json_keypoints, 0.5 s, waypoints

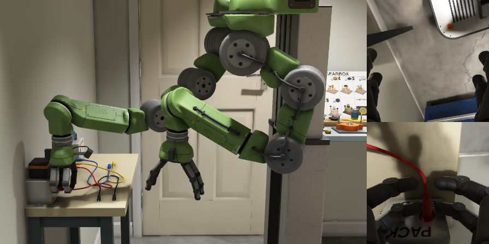R 591 21 33, 0 0 -100, 4 100 0, 16, tips 18 -17 130, 18 15 130, -18 16 130, -18 -16 130. L 257 113 76, 4 -9 -100, -93 35 -7, 126, tips 18 74 147, 18 -74 147, -18 -74 147, -18 74 147. Base. Camera 281 1348 550, -4 -97 -22, -100 4 1
{"right": {"points": [591.4, 20.6, 152.8, 590.6, 2.8, 32.8, 592.0, 38.8, 32.9], "thumb": [18.4, -17.2, 130.3], "index": [18.4, 14.9, 130.1], "middle": [-18.4, 16.1, 130.1], "ring": [-18.4, -16.3, 130.4]}, "left": {"points": [252.5, 124.2, 195.2, 188.8, 139.1, 70.9, 325.2, 87.8, 80.7], "thumb": [18.4, 74.0, 146.6], "index": [18.4, -74.1, 146.5], "middle": [-18.4, -74.1, 146.5], "ring": [-18.4, 74.1, 146.5]}, "base": [0.0, 0.0, 0.000]}

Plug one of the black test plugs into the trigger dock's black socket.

{"right": {"points": [557.6, 12.2, 178.9, 575.9, -1.9, 59.3, 571.8, 40.3, 61.2], "thumb": [18.4, -19.1, 130.9], "index": [18.4, 19.7, 130.8], "middle": [-18.4, 19.0, 130.6], "ring": [-18.4, -18.5, 130.8]}, "left": {"points": [252.2, 124.5, 195.4, 188.4, 139.4, 71.1, 324.9, 88.1, 80.9]}, "base": [0.3, 0.0, 0.000]}
